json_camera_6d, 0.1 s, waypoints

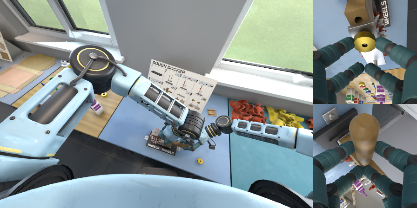R 149 211 587, -79 52 34, -25 24 -94, 20, tips 19 -18 130, 19 18 131, -19 4 131, -19 -8 131. L 45 140 532, -28 35 89, -61 66 -45, 22, tips 19 19 131, 19 -19 131, -19 -8 127, -19 7 127. Base. Camera 704, 0 -56 -83
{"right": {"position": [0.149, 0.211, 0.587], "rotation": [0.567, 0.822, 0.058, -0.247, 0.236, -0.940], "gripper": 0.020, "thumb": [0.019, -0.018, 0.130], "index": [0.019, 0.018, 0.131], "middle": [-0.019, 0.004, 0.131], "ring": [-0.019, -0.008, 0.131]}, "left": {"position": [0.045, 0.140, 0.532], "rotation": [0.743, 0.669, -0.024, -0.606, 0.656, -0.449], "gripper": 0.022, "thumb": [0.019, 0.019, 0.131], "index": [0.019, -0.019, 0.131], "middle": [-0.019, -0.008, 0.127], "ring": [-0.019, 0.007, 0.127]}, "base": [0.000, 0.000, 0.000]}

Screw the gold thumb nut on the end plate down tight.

{"right": {"position": [0.148, 0.211, 0.588], "rotation": [0.571, 0.818, 0.061, -0.248, 0.243, -0.938], "gripper": 0.006, "thumb": [0.019, -0.010, 0.128], "index": [0.019, 0.005, 0.126], "middle": [-0.019, -0.009, 0.124], "ring": [-0.019, 0.005, 0.125]}, "left": {"position": [0.046, 0.138, 0.534], "rotation": [0.612, 0.784, -0.103, -0.755, 0.541, -0.371], "gripper": 0.027, "thumb": [0.019, 0.023, 0.131], "index": [0.019, -0.022, 0.131], "middle": [-0.019, -0.012, 0.128], "ring": [-0.019, 0.011, 0.127]}, "base": [0.000, 0.000, 0.000]}
